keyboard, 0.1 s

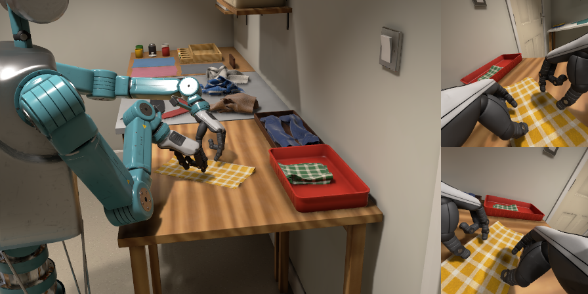R -94 567 1292, 20 91 36, 89 -2 -46, 24, tips 15 20 124, 15 74 125, 7 43 74. L -56 567 1373, -18 91 -37, -89 1 46, 24, tips 15 -20 124, 15 -74 125, 7 -43 74. Base. Camera 603, -1 37 93, 100 3 0

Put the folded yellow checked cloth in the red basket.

L> f1
